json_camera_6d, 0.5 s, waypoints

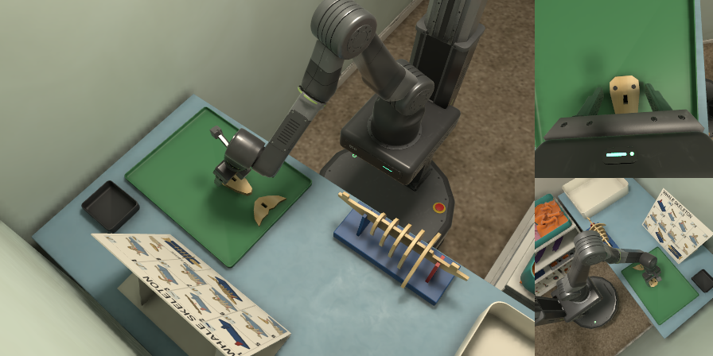R -109 -15 1367, -24 25 94, 67 -66 35, 76. Base. Camera 1185, -7 -52 -85
{"arm": {"position": [-0.109, -0.015, 1.367], "rotation": [-0.706, -0.708, 0.014, 0.668, -0.659, 0.347], "gripper": 0.076}, "base": [0.000, 0.000, 0.000]}

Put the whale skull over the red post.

{"arm": {"position": [-0.108, -0.007, 1.384], "rotation": [-0.704, -0.710, 0.015, 0.669, -0.655, 0.351], "gripper": 0.045}, "base": [0.000, 0.000, 0.000]}
